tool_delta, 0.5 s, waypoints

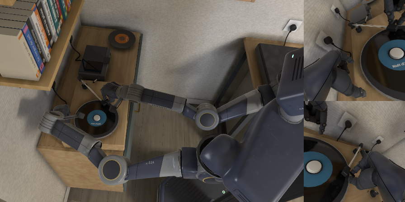R -124 973 640, -17 98 13, -79 -21 58, 0, tips 16 36 125, 16 57 127, 6 44 68, -10 41 61, -21 41 55. L -282 986 523, 9 100 2, 24 0 -97, 55, tips 15 1 125, 14 -95 126, 6 -43 73, -10 -40 65, -21 -39 59. Camera 1088, 8 83 55, 100 -10 0

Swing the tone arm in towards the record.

R495498450500500500536t499471500i499529498m500499504r500499503l500498503 L519518450500500500515t500511498i501490498m500500501r500500500l500500500
